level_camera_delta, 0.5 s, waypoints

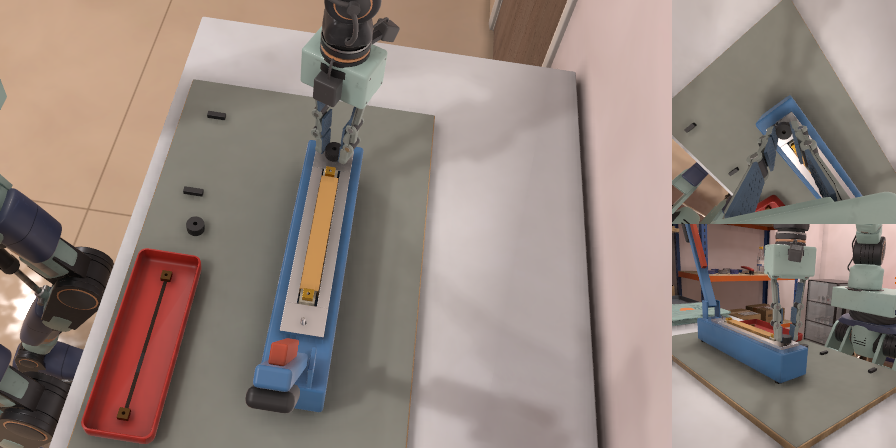R 60 859 744, 0 100 1, 87 0 -49, 24. Base. Camera 988, 6 82 57, 100 -7 0

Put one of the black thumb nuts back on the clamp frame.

R499505500500565501515 B500500500
